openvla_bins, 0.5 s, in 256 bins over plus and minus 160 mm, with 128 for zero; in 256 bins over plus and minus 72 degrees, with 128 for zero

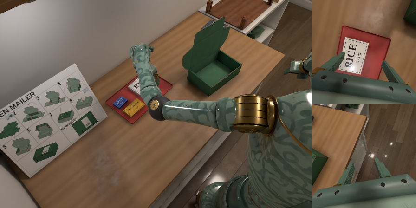R 663 -148 1149, 9 9 99, 98 16 -11, 60. L -39 -133 1214, 15 41 90, 78 51 -36, 110. Base. Camera 989, 0 -59 -81

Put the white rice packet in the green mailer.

128 128 128 128 128 128 138 105 142 162 126 128 131 238 128 128 128
